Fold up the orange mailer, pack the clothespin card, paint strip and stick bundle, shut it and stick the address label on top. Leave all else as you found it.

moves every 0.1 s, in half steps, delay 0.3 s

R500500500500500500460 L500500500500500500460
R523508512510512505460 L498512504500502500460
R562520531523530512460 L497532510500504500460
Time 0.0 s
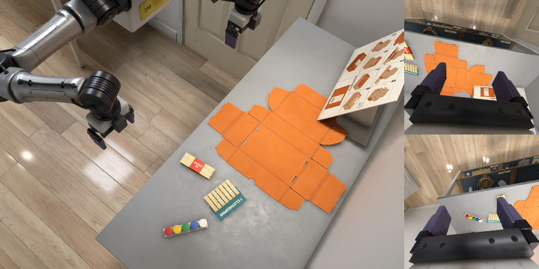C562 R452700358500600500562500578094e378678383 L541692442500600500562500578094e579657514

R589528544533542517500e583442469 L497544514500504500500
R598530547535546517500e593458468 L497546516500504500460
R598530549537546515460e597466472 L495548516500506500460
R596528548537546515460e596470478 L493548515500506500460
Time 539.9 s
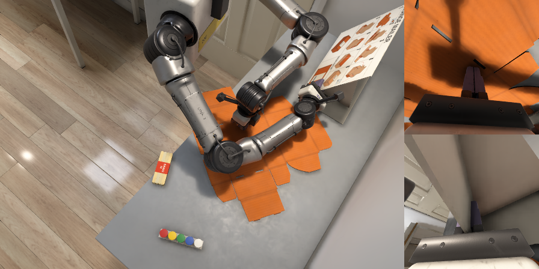C562 R623739436550512586569553452003e530731355 L551757398500600500565500576000e603701460

L498508500
L491508489
R502502498 L482508478
R513502489500498504500 L476510472
R526502480 L476510472
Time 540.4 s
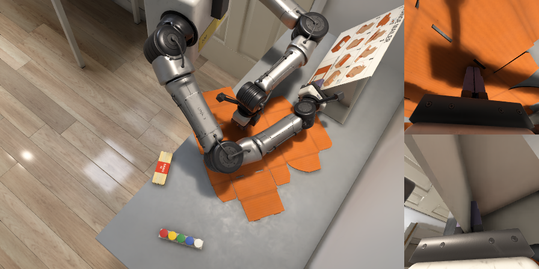C562 R623739436550512586569553452003e529731355 L551757398500600500564500577000e603701460

R532502475500500504500 L476510474
R532502473500500504500 L478508476
R531502471 L483506483
R527502466500502504500 L491498493
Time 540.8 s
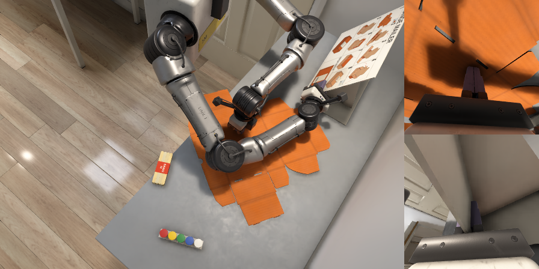C562 R626739434548513587570554453003e531731356 L547757393500600500564500577000e598702456

R523502464500502504500 L499482506
R517502461500500504500 L503464512
R512502459 L505454516
R508502457 L505452516
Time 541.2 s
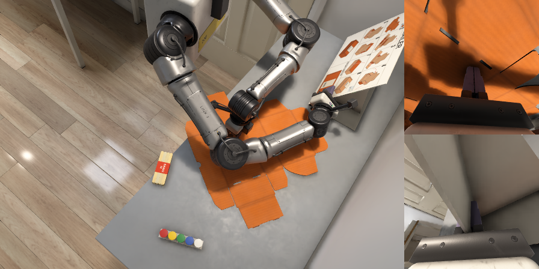C562 R632739427547513587571554454003e534732358 L544757390500600500564500577000e595702453

R504502456500502504500 L503454516e513470507
R502502458500502500527 L503458514e511472507
R500502474 L503474508e506482503
L500492504
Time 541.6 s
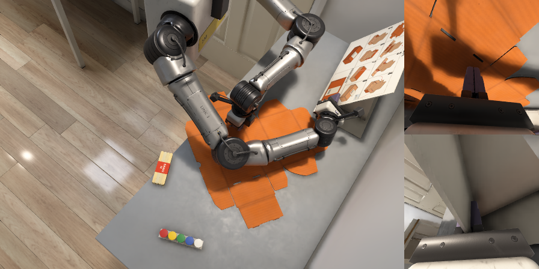C562 R635739419546513588572554455003e535731358 L545748393500600500564500577000e598698455

hold
hold
hold
hold
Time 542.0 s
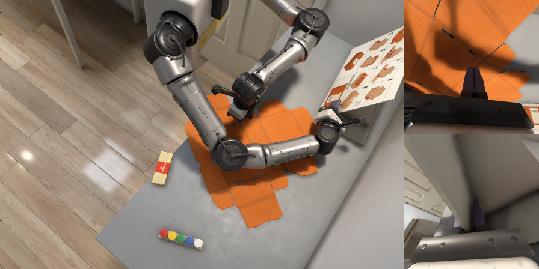C562 R635739413546513588571553455015e533731357 L546743395500600500564500577000e600694456

L500500500
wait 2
R498498496
R486492471
R471482443
R464476429
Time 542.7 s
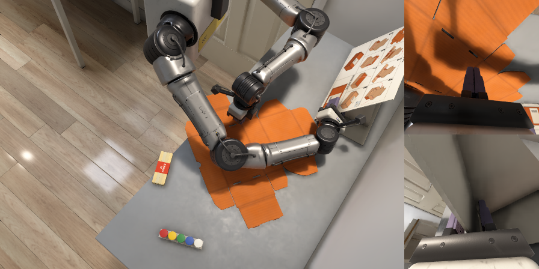C562 R635739413547513588571554454030e533731357 L546742395500600500564500577000e600694456

R464472433500498500500e463478463
R473456445e469468465
R480440456
R483430464
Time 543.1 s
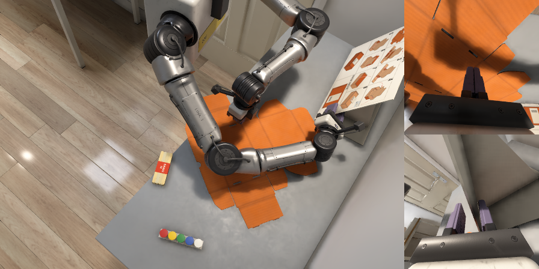C562 R630736404547513587571554454030e527729352 L545742395500600500564500577000e600694456

R486432471
R491456485
hold
R500500502
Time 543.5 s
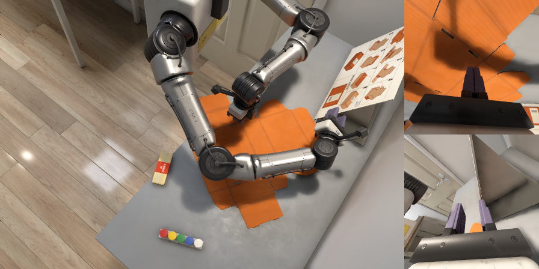C562 R625724393546513588571553455030e522722345 L546742395500600500564500577000e600694456

hold
R500500500496498498470 L502500500500498500500
R495504494481492484500 L513500507500490500500
R489508489466484471500 L529500515500480500500
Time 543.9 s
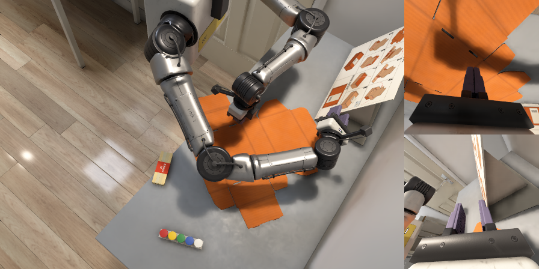C562 R624719391546513588571553455030e521719344 L546742395500600500564500577000e600694456

R487510487459478464500 L537500517500474500500
R487510487457476464500 L535498517500474500500
R487510487459474464500 L535498517502476500500
R485512485459472464500e508480497 L533500519502476500500
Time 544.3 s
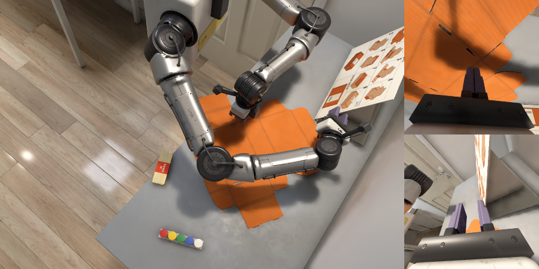C562 R622719390543519588579539453021e522718343 L548742396500600500558500581000e602694458

R485510485461470465500e506476495 L533500519500474500500
R487510485461470465500 L535500517500474500500
R487512485461468467500 L535500517500476500500
R487514485463466467500 L535500517500476500500
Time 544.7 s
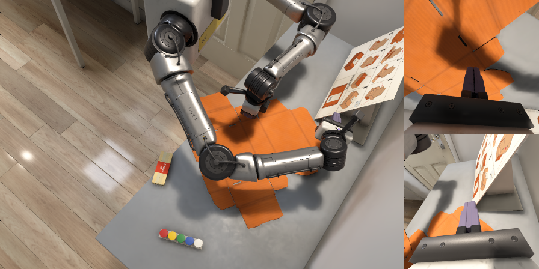C562 R619722387533537587593502463000e523714343 L556742400500600500542499591000e608694463

R489514487465464467500 L534500519500476500500
R489516487465462469500 L534498519500476500500
R491518487466460471500 L535498517500474500500
R493520487466460471500 L535500517500474500500
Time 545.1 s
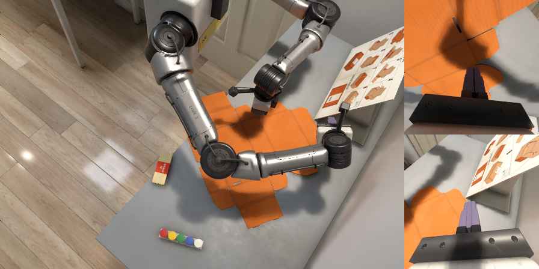C562 R616724384525554581595471490000e524711342 L563742404500600500524500597000e612695469

R497520490466458471500 L533500517500476500500e518494528
R497520492468456473500 L533500517500476500500
R499522494468454475500 L535500517500476500500
R501522494470454475500 L534500519500474500500
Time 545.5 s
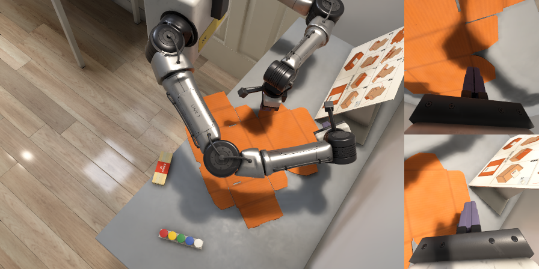C562 R614728381516569571584452527000e526709343 L571742408500600500506500600000e617695475

R501520494470454477500 L534498519500474500500
R501522494470452479500 L535500517500476500500
R502520496472450479500e516484505 L535502515502476500500
R504520496471450481500 L535502515502476500500
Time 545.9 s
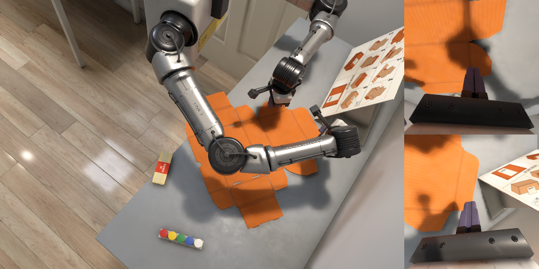C562 R614733380510582557558449563000e529707344 L578742411500600500487500599000e621694481

R505518494471450483500 L535502513500476500500
R504520496471448485500 L537504511500474500500
R504520496473448488500 L537506509500474500500
R504520496473448490500 L537508509500476500500
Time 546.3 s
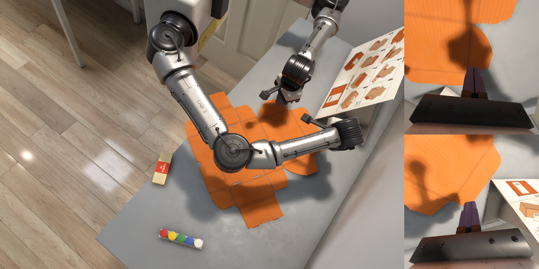C562 R615737378505591540523460589000e533704345 L586742415500600501469499595000e623695487

R505520494473446492500 L536508507500476500500
R504518496472446494500 L536510505500476500500
R506518497474446496500 L538510505500474498500e505498512
R506516497476450496500e513486507 L536508505500476498500
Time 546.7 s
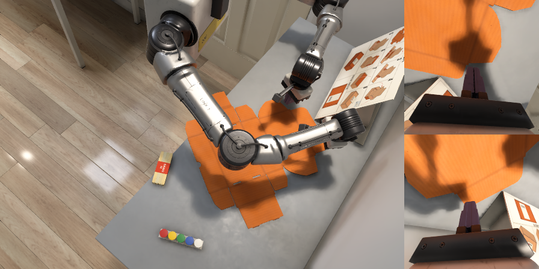C562 R616741378501598522483479596000e536703347 L594743417500600500452499588000e625696492

R502510498484468499500 L522504502500486500500
hold
hold
hold
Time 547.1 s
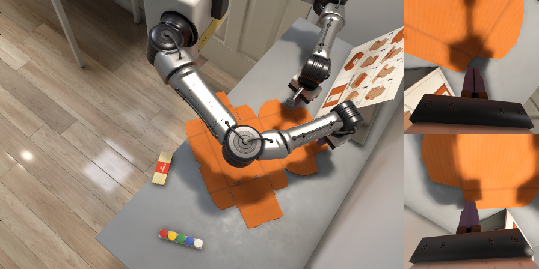C562 R617745377500600503446498584000e539701349 L601745418500600501437500577000e627696495

R502500500 B500500499
B496501491
B490502476
B484502458
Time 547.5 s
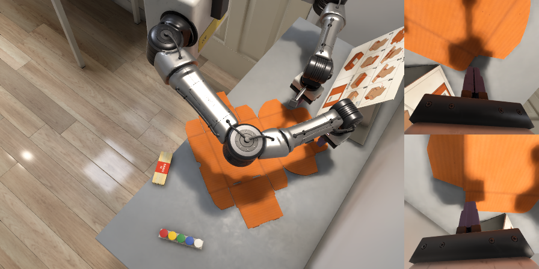C562 R617746377500600500442500582000e540700350 L602745418500600501435499576000e627696496

B479503444
B475503436
B473501433
B474500435
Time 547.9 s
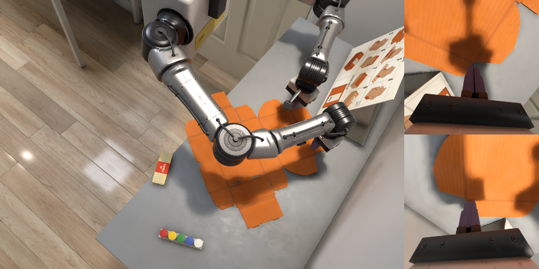C562 R607746372500600500448500585000e528700350 L596745414500600501440499580000e625696490

B478499443
B483498456
B490499472
B496500488
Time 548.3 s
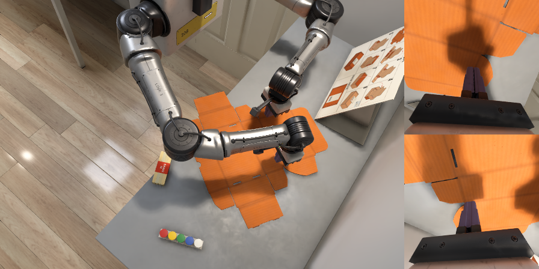C562 R574746359500600500465500594000e493700353 L571745403500600501457499590000e615696472

hold
hold
hold
hold
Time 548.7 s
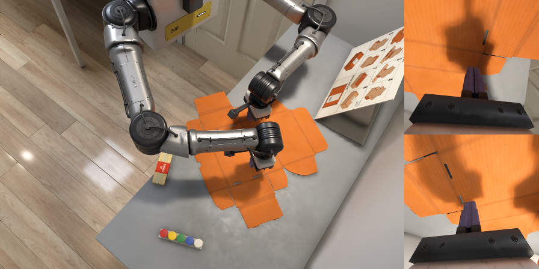C562 R558746356500600500474500597000e476700357 L558745399500600501466499594000e609696463

hold
R500500500
hold
L500500500
